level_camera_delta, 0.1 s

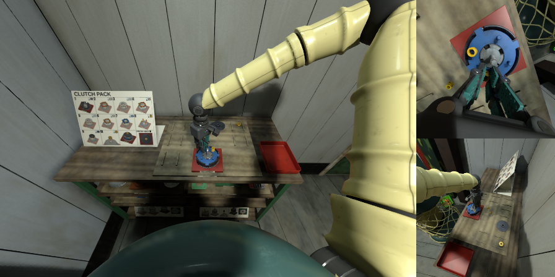R -29 507 452, 0 100 0, -71 0 -70, 12. Base. Head -5 45. Camera 1395, 0 71 71, 100 0 0

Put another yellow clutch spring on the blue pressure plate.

R499500499500500500516 B500500500
